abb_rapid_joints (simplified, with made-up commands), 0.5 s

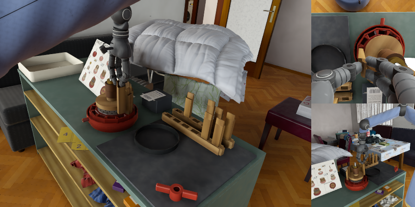R joints 116 10 -106 103 -70 22 96, 679 128 230, 0 4 -100, 4 100 4, 2, tips 0 -12 176, 15 13 177, -15 12 178. Torso joints 602. Base. Camera 229 -636 600, 57 68 -47, 78 -62 6
MoveAbsJ [116.3,9.9,-106.4,103.3,-70.4,22.1,96.1], v10, fine, tool0;
g_MoveTo 2.1;
Set_thumb [0.0,-12.1,175.8];
Set_index [15.2,13.1,177.4];
Set_middle [-15.2,11.9,178.0];
Set_torso [602.2];
Set_base [0.0,0.0,0.0];

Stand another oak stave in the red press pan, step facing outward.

MoveAbsJ [114.8,10.4,-106.8,104.2,-69.2,20.0,95.4], v40, fine, tool0;
g_MoveTo 0.0;
Set_thumb [0.0,16.0,159.9];
Set_index [15.2,-9.1,167.0];
Set_middle [-15.2,-11.6,166.6];
